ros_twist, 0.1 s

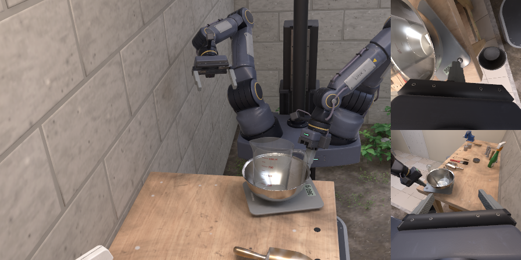R 286 -262 279, 83 34 -45, 43 -89 13, 110. L 422 33 61, 37 -25 -89, -74 50 -45, 0. Camera 1639 22 866, -85 -23 -48, -22 97 -9

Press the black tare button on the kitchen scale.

right_twist: {linear: {x: 0.006, y: -0.002, z: -0.002}, angular: {x: 0.00, y: 0.00, z: 0.00}}
right_gripper: {position: 0.110}
left_twist: {linear: {x: 0.019, y: -0.010, z: -0.063}, angular: {x: 0.00, y: 0.00, z: 0.00}}
left_gripper: {position: 0.000}
